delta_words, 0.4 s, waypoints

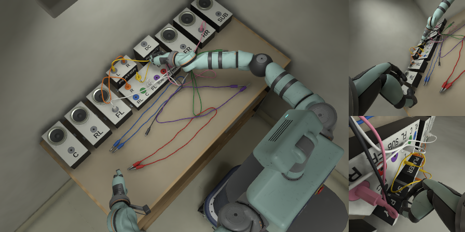R -90 1318 770, -34 50 79, -92 0 -40, 0, tips 15 32 91, 16 46 92, 6 38 53. L -187 1191 179, -8 97 25, 29 26 -92, 12, tips 14 -22 90, 14 -57 91, 5 -37 62. Base. Camera 1421, 0 94 34, 100 0 0

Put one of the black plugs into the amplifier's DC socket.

R down 3 near 1 tipaway 0t502516489i504484488m500500500 L right 0 open 1t500500500i500500500m500500500 B500500500
